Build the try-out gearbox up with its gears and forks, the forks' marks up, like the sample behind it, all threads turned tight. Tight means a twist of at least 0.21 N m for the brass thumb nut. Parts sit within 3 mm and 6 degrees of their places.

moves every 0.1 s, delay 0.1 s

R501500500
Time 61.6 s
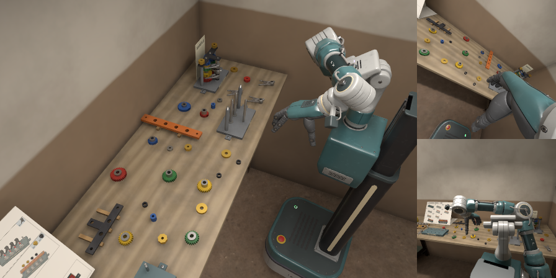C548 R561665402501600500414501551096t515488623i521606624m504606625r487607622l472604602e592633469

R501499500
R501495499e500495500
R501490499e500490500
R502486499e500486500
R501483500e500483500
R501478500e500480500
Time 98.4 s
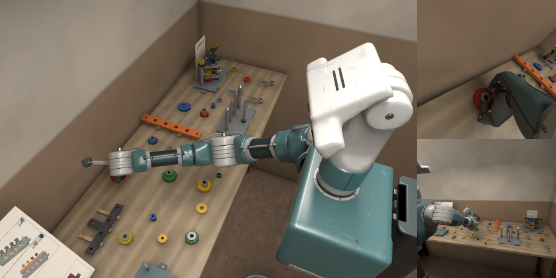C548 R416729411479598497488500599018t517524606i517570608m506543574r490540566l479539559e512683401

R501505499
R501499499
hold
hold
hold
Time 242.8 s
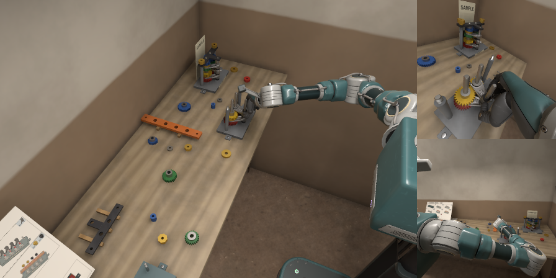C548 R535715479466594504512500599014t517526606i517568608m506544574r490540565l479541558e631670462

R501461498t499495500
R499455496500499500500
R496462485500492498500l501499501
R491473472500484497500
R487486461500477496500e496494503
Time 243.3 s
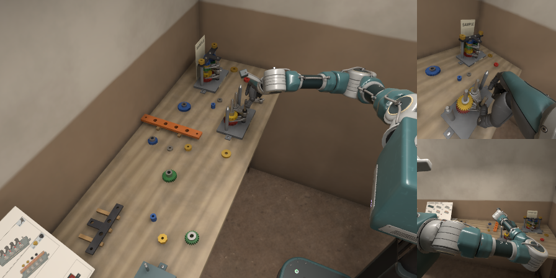C548 R535697477467594503507500600026t516518606i516575607m506544574r490540566l478539559e630665464

R485495456500473496500
R484499454501471496500
R484500453501471496500
R484501453502471496500
R484504455502472497500
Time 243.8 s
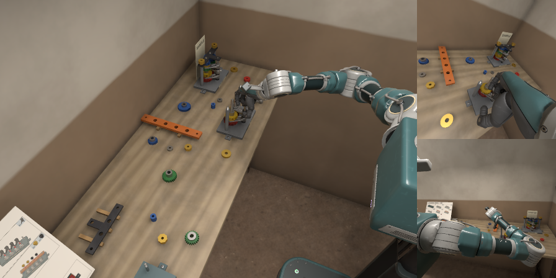C548 R527694455476597490461500592026t516518606i516575607m506544574r490540566l479539560e625665464

R486518460502475498500
R489534467502480498500
R494546480501488499500
R498549491500495500500e507513494
R500545498
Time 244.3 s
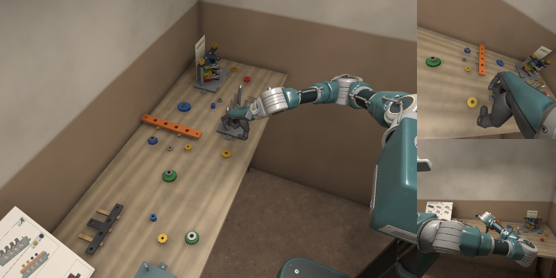C548 R521706436486598485428500570026t516518606i516575607m506544574r490540566l479539560e621672461

R501536499
R500525498
R500515498
R500507499
R501503500
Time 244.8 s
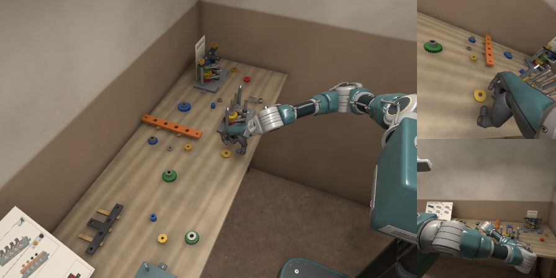C548 R521723436486598485428500569026t516518606i516575607m506544574r490540566l479539560e623677458

R501501499
hold
hold
R493508499
R486516500501499500500
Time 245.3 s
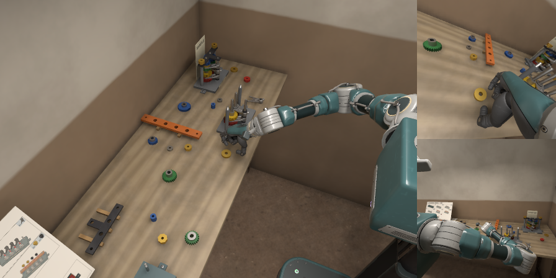C548 R521725436486598485428500569026t516518606i516575607m506544574r490540566l479539560e623677458

R487518500
R494513500
R499507499500500500500
R501502499
hold
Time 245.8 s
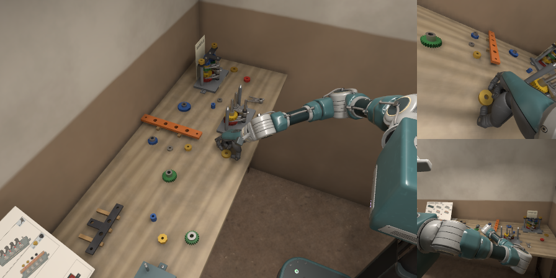C548 R516732436486598485427500568026t516518606i516575607m506544574r490540566l479539560e620681455

hold
R500500499
R500502499
R500505499
R501506499
R501505499
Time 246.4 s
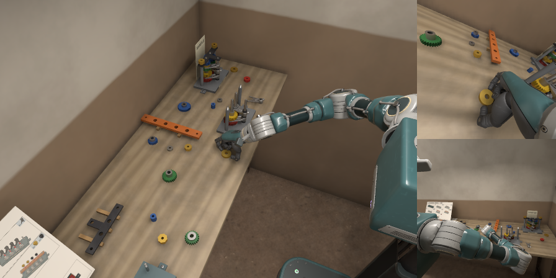C548 R516733436486598485427500568026t516518606i516575607m506544574r490540566l479539560e620682455

R500499499
R500499499
hold
hold
hold
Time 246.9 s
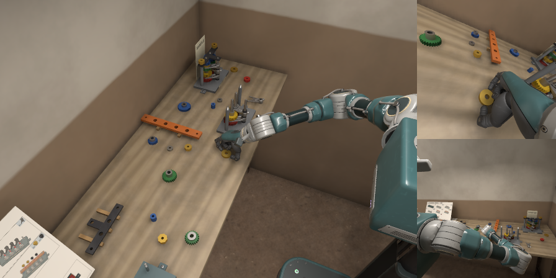C548 R516733437486598485427500568026t516519606i516575607m506544574r490540566l479539560e620682455

hold
Rt501504500i501496500
R501500499500501501500t501505500i501495500
hold
R501499499500500500500i500495500
Rt500498500i500499500
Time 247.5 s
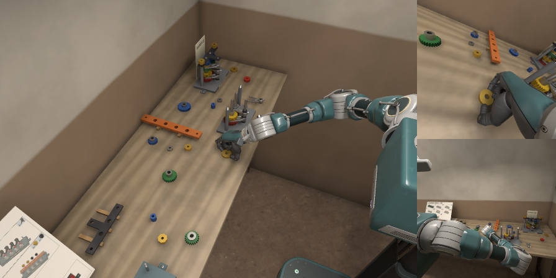C548 R516733436485598485428500569020t517522606i517571607m506544574r490540566l479539560e620682455

Rt499501499i500496498m500500498r500500499l500501499
Rt500505498i501494497m500500497r500500497l500500497
Rt500508498i501493497m500500497l501500497
Rt500505499i501494499m500500497r500500497l501500497
Rt500503499i501496499m500500497r500500497l501501497
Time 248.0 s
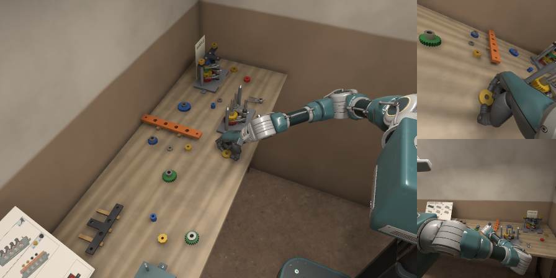C548 R516733437486598485427500569019t517522606i517569607m506544571r490540564l479539557e620682455

Rm500500497
Rm500500497r500500497l500500498
Rm500500497l500500498
R500495499
R500483499m500501498r500501499l500501499
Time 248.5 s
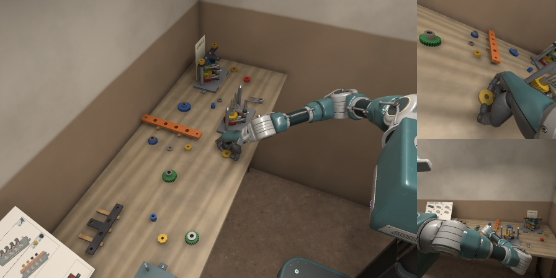C548 R516733437486598485427500569019t517523606i517570607m506544567r490540559l479540554e620682455

R502468500500499500500
R505455503500497500500
R511449510500492500500t499503499i500495499m500500499r500501499l500501499
R520450521500484500500t499504498i500494498
R526455532500477500500t500505498i501493498m500500499r500501498l500501499
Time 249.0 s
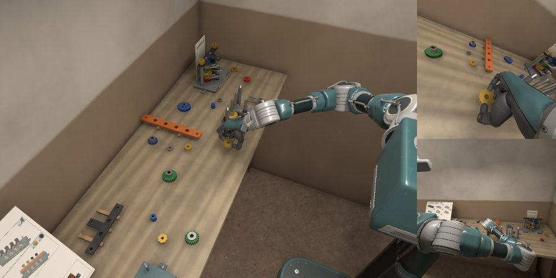C548 R518716439487598484424500565019t517523606i517570608m506545565r490541558l478541552e622674460

R528460540500473500500t500506498i501492497m500500499
R524465545500471500500t500507498i502491497r499501499l500500499
R516472549500471500500r499501499
R507479552500471500500
R498488555501472500500t500508497
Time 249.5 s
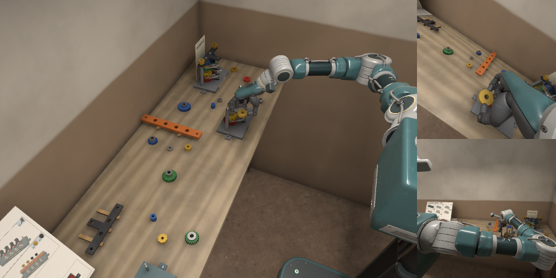C548 R531697460496598480403501523019t517523607i517569608m506545563r490542556l478542551e639653467

R492494553501473501500
R490498544500477501500
R492499534500482500500
R496499522501488500500
R498499512502493500500
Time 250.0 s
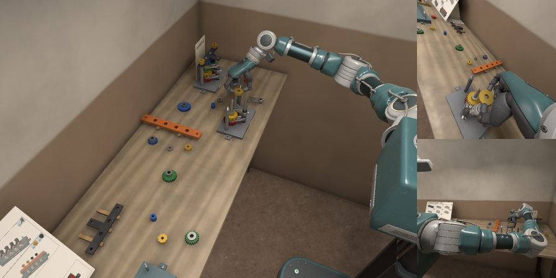C548 R527694485504598478402500480019t517523607i518569608m506545563r490542556l478542551e621657467

R500501504
R501503501
R501504499
R501503498
R500502498500500500500
